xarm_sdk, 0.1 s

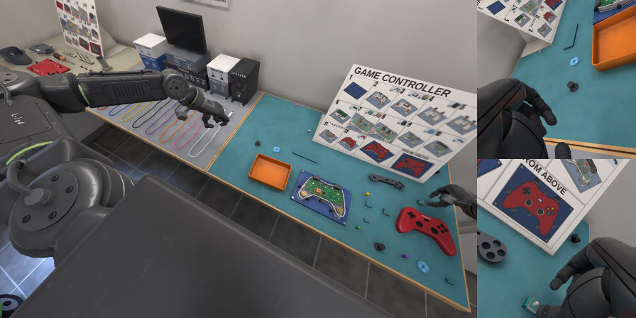R 561 -455 41, 6 -1 -100, 98 -17 6, 11, tips 13 23 105, 12 56 105, 6 37 62, -8 34 55, -18 33 50. L 431 299 123, 0 0 -100, -64 77 0, 12, tips 14 -22 90, 14 -57 92, 6 -37 63, -9 -34 56, -18 -33 50. Base. Head 29 59. Camera 113 33 565, 45 25 -85, 48 -88 0
right.set_servo_cartesian([561.1, -454.7, 41.3, 176.8, 0.0, 79.9])
right.set_gripper_position(111)
right.move_thumb(12.7, 23.3, 104.6)
right.move_index(12.4, 56.1, 105.2)
right.move_middle(5.7, 36.8, 61.9)
right.move_ring(-8.4, 33.9, 55.1)
right.move_little(-17.7, 33.3, 49.8)
left.set_servo_cartesian([431.4, 299.3, 123.0, -179.9, 0.1, -140.2])
left.set_gripper_position(129)
left.move_thumb(14.2, -22.1, 90.4)
left.move_index(14.2, -57.2, 91.6)
left.move_middle(5.6, -36.8, 62.6)
left.move_ring(-8.6, -34.1, 55.5)
left.move_little(-18.2, -32.5, 49.9)
base.move(0.0, 0.0, 0.0)
head.move(28.8, 58.6)

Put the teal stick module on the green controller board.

right.set_servo_cartesian([560.2, -452.4, 28.2, 176.8, 0.0, 79.9])
right.set_gripper_position(140)
right.move_thumb(12.7, 21.3, 104.6)
right.move_index(12.4, 58.0, 105.2)
right.move_middle(5.6, 37.0, 61.5)
right.move_ring(-8.4, 33.8, 55.0)
right.move_little(-18.3, 33.4, 49.1)
left.set_servo_cartesian([431.5, 299.4, 122.9, -179.9, 0.0, -140.3])
left.set_gripper_position(130)
left.move_thumb(14.3, -21.6, 90.4)
left.move_index(14.7, -57.4, 91.4)
left.move_middle(5.6, -36.8, 62.3)
left.move_ring(-8.6, -34.1, 55.6)
left.move_little(-18.0, -32.5, 50.0)
